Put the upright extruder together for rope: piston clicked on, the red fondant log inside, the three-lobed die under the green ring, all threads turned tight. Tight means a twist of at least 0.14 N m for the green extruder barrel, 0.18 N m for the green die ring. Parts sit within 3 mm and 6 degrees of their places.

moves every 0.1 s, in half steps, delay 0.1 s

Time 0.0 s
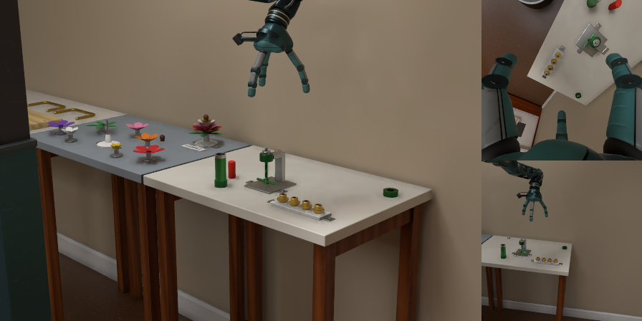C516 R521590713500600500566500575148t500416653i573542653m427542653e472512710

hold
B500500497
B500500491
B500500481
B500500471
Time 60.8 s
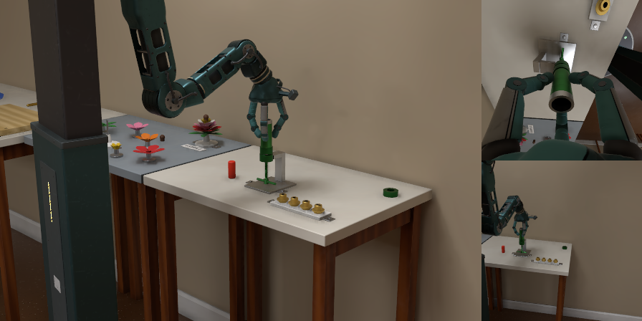C516 R517629745500600500405500468027t500477652i518511653m481511653e452594701

R500500500500608500500
R500500500500612500500t500517492i480488488m521488487
R500500500500610500500t500518491i477487486m524486485
R500498500498604500500t500520490i475486484m526485483
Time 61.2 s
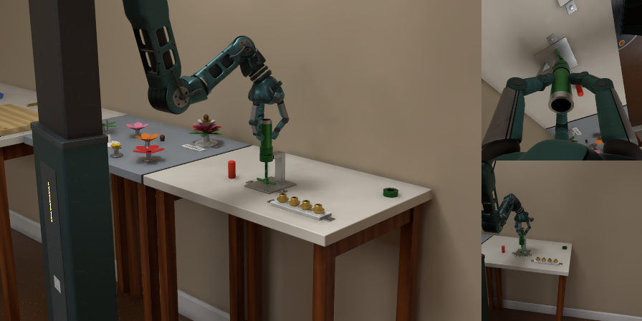C516 R517629745500600501409500542025t500478652i518510652m482510652e458592709

R500498500498566500500
R500498500500524500500
R500498498500504500500
hold
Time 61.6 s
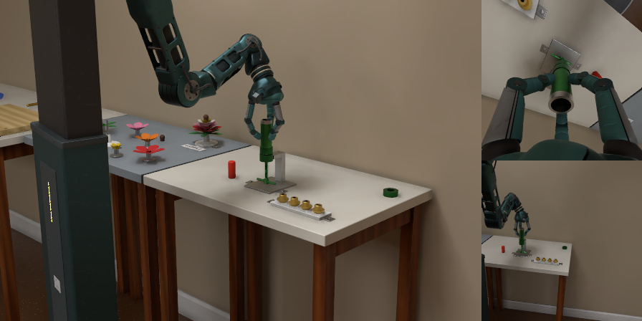C516 R517629745500600500433500574025t500479652i517510652m482510652e461590713

Rt500515493i481489489m520488488
R500498498500502500500t500505498i493496497m507496497
R500498498500506500500t500499500i501500500m499500500
R500498498500506500500t500499500
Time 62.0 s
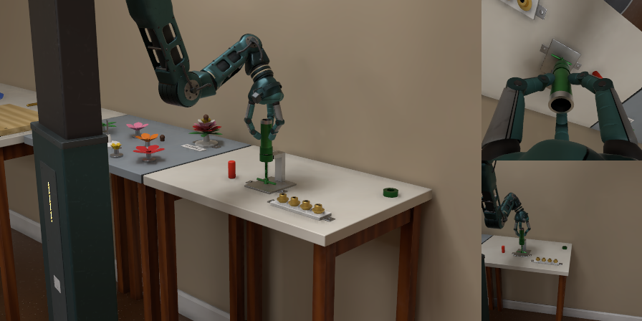C516 R517629745500600500434500575026t500478652i518510652m481511652e461590713

R500500500500494500500t500498500i501501500m499501500
R500500500500454500500t500498500i501501500m499501500
R498500500500412502500t500497500i502501500m498501500
R498500500500392500500i502501499
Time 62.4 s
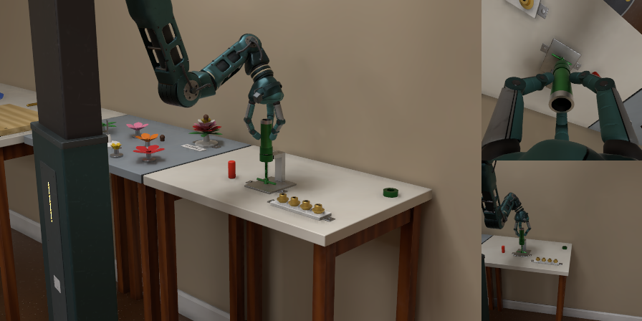C516 R517629745500600500420500560032t500475652i520512653m479512653e458591709

R500500498502386500500t500502501i498499500m503498500
R500500498502386500500t500504500i496498500m505497499
R500500500500394498500t500504500m505497499
R500500500500434498500t500501500i496498500m501500500
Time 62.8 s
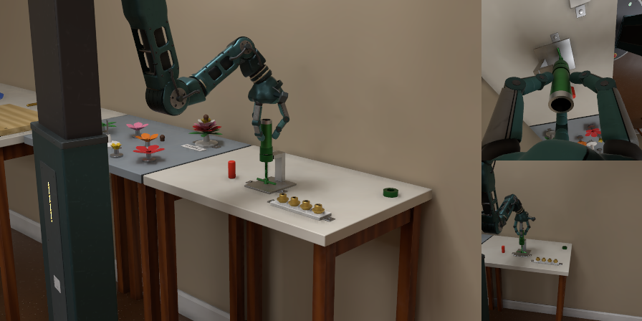C516 R517629745499600500402499482029t500476653i519511653m481511653e452594701

R502500500500482500500t500508497i491495496m509495496
R500500500500542500500t500516493i481489489m519489489
R500500500500588500500t500516492i480489488m521488488
R500500500500608500500t500515493i482490489m519489489
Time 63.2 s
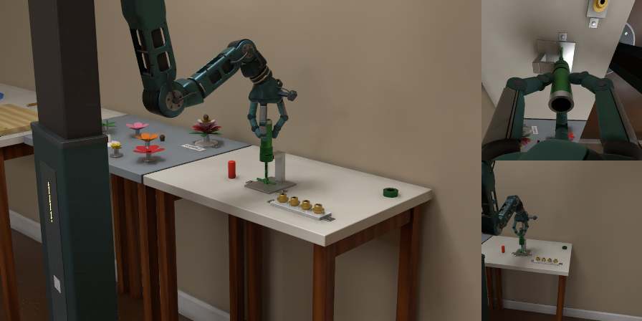C516 R517629745500600500401500484026t500478652i518510652m482510652e453593703

R500498500500614500500t500512495i486492492m515491492
R500498500500614500500t500504499i495497498m505497498
R500498500500608500500t500499500i501500500m499500500
R500498498498568500500t500498500i501501500
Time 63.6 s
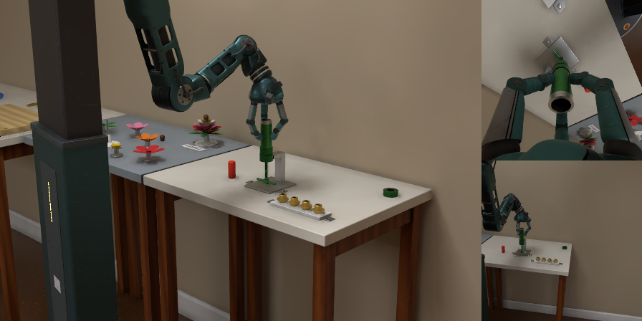C516 R517629745500600501421499562027t500477652i518511652m481511652e460590711

R500500498498518500500t500498500i501501500m499501500
R500500500500458500500t500497500i502501500m499501500
R498500500500412502500i502501500m498501500
R498500500500390500500
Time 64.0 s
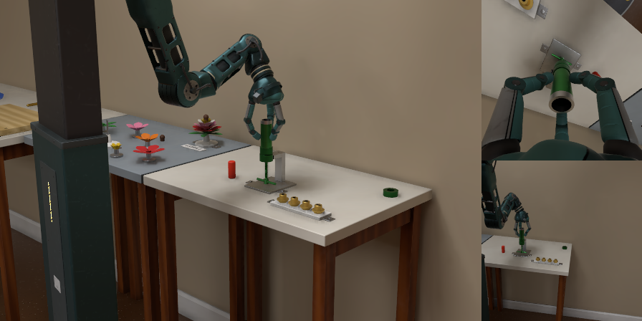C516 R517629745500600500420500560032t500474652i521512652m479512653e458591709

R500500500500384500500t500503500i498499500m503498500
R500500500502386500500t500505500i496498500m505497500
R502500498502394498500
R502498498502434498500t500499500i499500500m505497500
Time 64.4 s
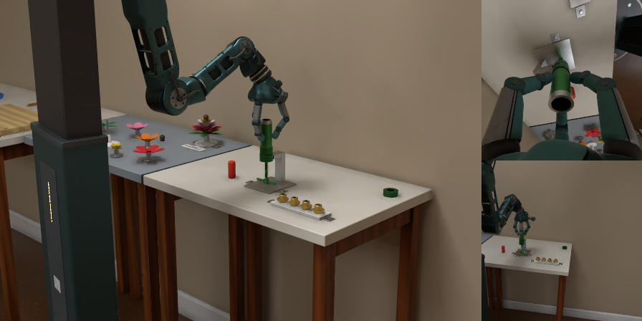C516 R517629745499600500402499482029t500476653i520511653m481511653e452594701

R500498500500482498500t500507497i490494495m510494495
R498500500500542500500t500515493i481489489m520489488
R500502500500588502500t500516493i479488488m521488487
R500500498500610500500i482489490m519489489
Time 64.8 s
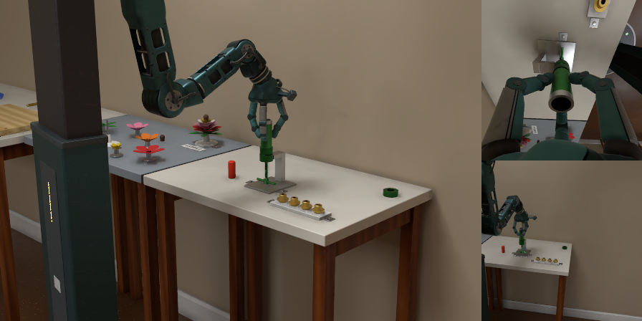C516 R517629745500600500401500484026t500478652i518510652m483510653e453593703

R500500498498614500500t500511496i485491493m515491492
R500500498498614500500t500504499i495497498m505497498
R500500498500606500500t500499500i501500500m499500500
R500500498500568500500t500498500i501501500
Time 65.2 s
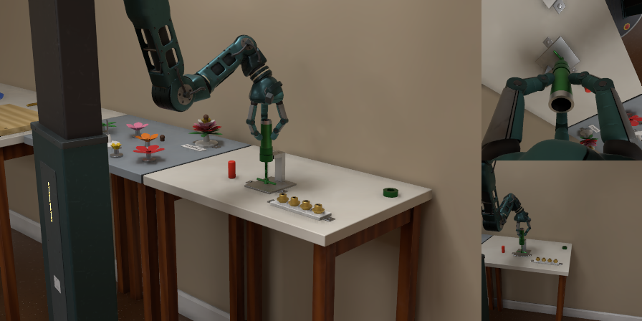C516 R517629745500600500421500562027t500478652i518511652m482511653e460591711

R500500498500518500500t500498500i502501500m499500500
R500500500500458500500t500497500i502501500m499500500
R498500500500410502500i502501500m498501499
R498498500500390500500t500499500
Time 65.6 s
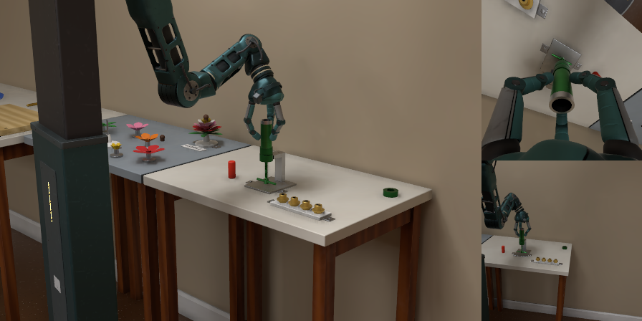C516 R517629745500600500420500560032t500475652i521512652m479512653e458591709

R500498500500386500500t500502500i498499500m504498499
R500500500500386500500t500504500i496498500
R502500500500394498500t500504500
R502500500502432498500t500499500i496498500m499500500
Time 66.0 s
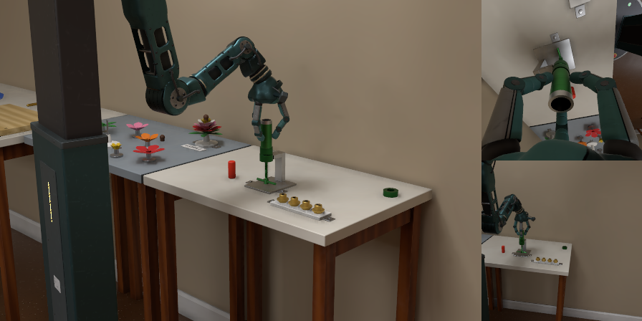C516 R517629745499600499402499482029t500476652i520511652m481511653e452594701

R500500500502482498500t500504498i494497497m506496497
R498500498500542500500t500512495i484491492m517490492
R500500500500588502500t500515494i481489489m520488489
R502500500500610500500
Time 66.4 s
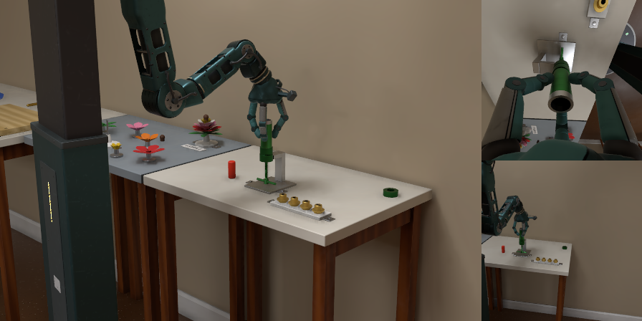C516 R517629745500600500401500484026t500477652i518510652m482510652e453593703

R500500500500614500500t500511495i486492492m515491492
R500500500500614500500t500503499i495497498m505497498
R502500498498608500500t500499500i501500500m499500500
R502498498498568500500t500498500i501501500m499501500
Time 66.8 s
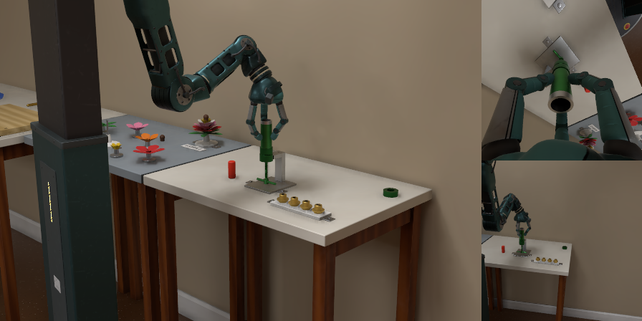C516 R517629745500600501421499561027t500477652i518510652m482511652e460590712

R500500500498518500500t500498500i502501500m499501500
R500500500500458500500t500497500m499501500
R498500500500412502500t500498500i502501500
R498500498500390502500t500499500
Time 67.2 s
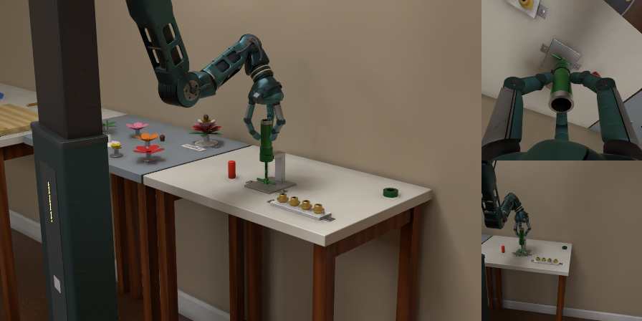C516 R517629745500600500420500560032t500474652i520512652m480512653e458591709

R500500498502386500500t500502501i498499501m503498500
R500500500502386498500t500504501i496498500m505497500
R500500500500394498500i495497500
R502498500500432498500t500500499i497498500m500500499
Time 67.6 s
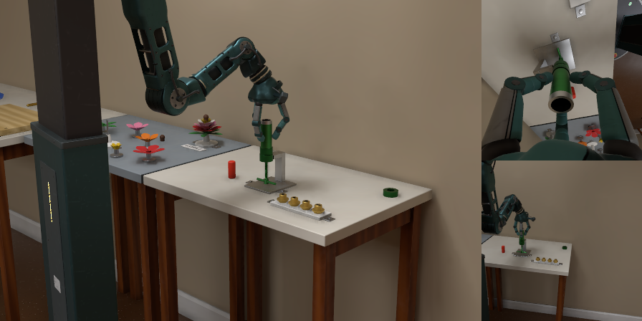C516 R517629745500600500402500482029t500476653i519511653m481511653e452594701

R502498500502482500500t500509496i490494495m511494494
R500500500502540500500t500516493i480488488m521488488
R500500500500586500500t500522490i473484482m528484482
R500500500500608500500
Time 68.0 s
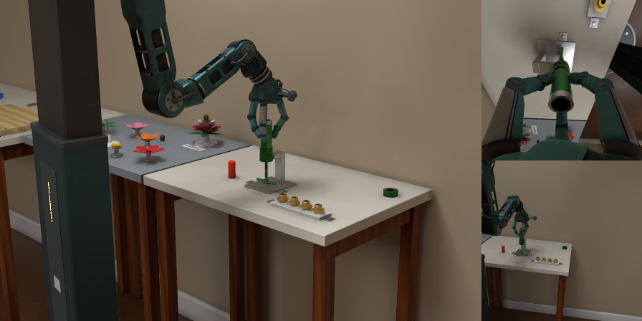C516 R517629745500600500401500483025t500478652i518510652m482510652e453594702

R500500500500612500500t500520490
R500500500500612500500
R500500500498604500500
R500498498498566500500
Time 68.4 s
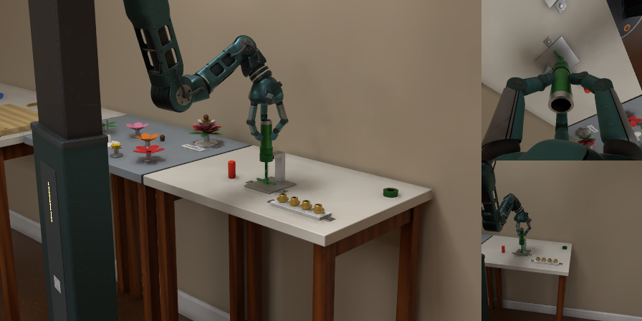C516 R517629745500600501420500560025t500479652i517510652m482510652e460591711

R500498498
hold
hold
R500498498500504500500t500510496i486492493m514492493
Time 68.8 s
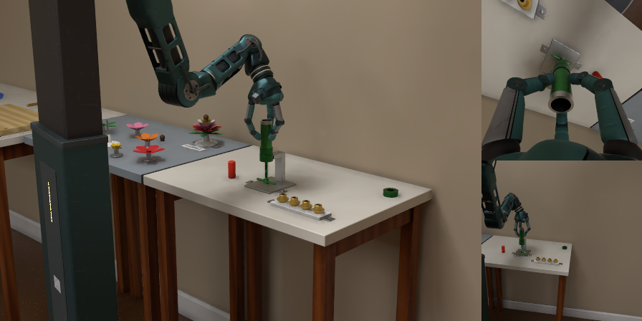C516 R517629745500600500433500574025t500479652i517510652m482510652e461590713

R500498498500506500500t500499500i499500500m501500500
R500498498500504502500i501500500m499500500
R500500498500494502500t500499500i501501500m499501500
R500500500500454500500t500498499i501501499m499501499
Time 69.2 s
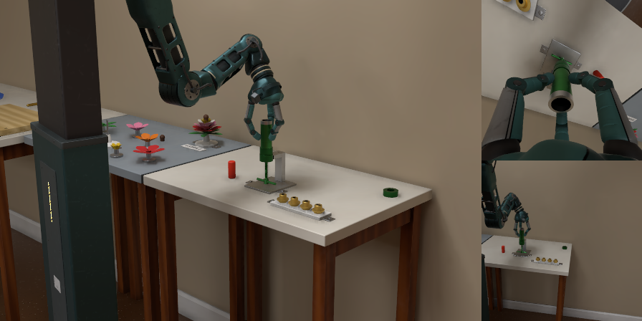C516 R517629745500600500435500576029t500477652i519511653m480511653e461590713

R498500500502412500500i502501499m499501499
R498500500502390500500t500497500i502501499m498501499
R500500498500386500500t500501501i498499500m502499500
R500500498500388498500t500502501i497498500m503498500
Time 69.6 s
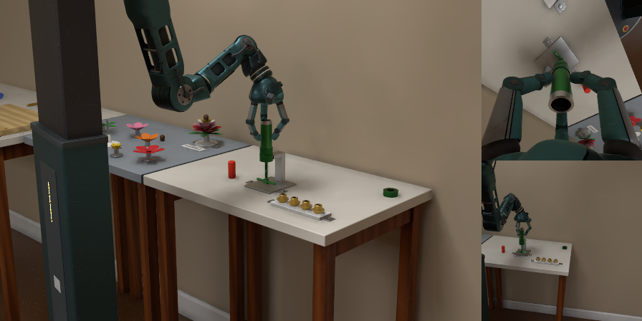C516 R517629745499600500403499523033t500474652i521512652m479512652e455593705

R500500500500394498500t500503501
R502500500500432498500t500505500i496498500m504498500
R502500500502482500500t500504498i495497498m505497498
R500500500500542502500t500511495i485491492m515491492
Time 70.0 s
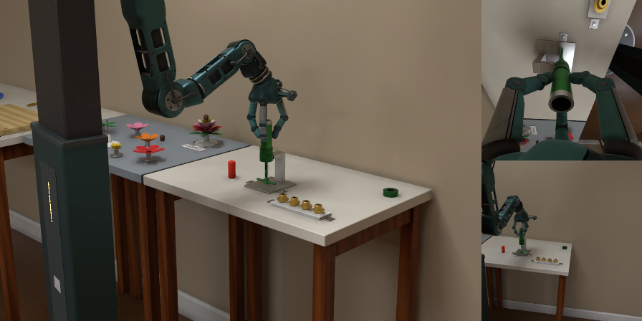C516 R517629745500600500407500463029t500477653i519511653m481511653e452594700

R498502500500588502500t500518491i476486485m524486485
R500500500500610500500t500520489i475485483m526485483
R500498500500614498500t500515493i481489489m520489489
R500498500498614498500t500505498i494496497m507496497
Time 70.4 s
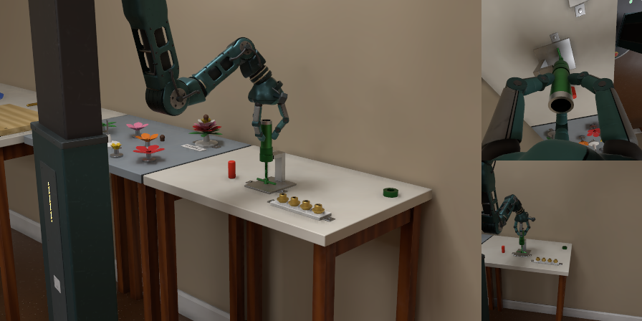C516 R517629745499600500403499525025t500478651i517510651m482510652e456592707

R500498500498608500500t500499500i501500500m499500500
R502498500500568500500t500498500i502501500m499501500
R500498498500518500500t500498500i502501500m499501500
R500500500500458502500t500497500i502501500m498501500
